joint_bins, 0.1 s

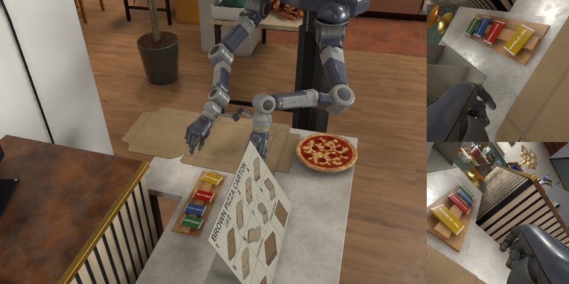R joints -12 62 -65 38 3 -34 47, 720 113 60, 45 0 -89, 81 42 41, 38, tips 15 10 116, 16 82 115, 6 44 74, -10 40 66, -21 39 60. L joints 45 62 -71 73 38 -82 31, 583 323 55, -26 9 -96, -94 -24 23, 38, tips 15 -10 115, 16 -82 115, 6 -44 74, -10 -41 66, -21 -39 60. Torso joints 519. Base. Camera 1433 1200 1121, -47 -63 -62, -78 63 -5

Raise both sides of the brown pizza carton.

128 128 128 127 128 128 128 98 128 128 127 127 129 128 128 128 128 128 128 128 128 128 128 128 128 128 128 128 128 128 98 128 129 127 127 127 128 128 128 128 128 129 128 128 128 128 128 128 128 128
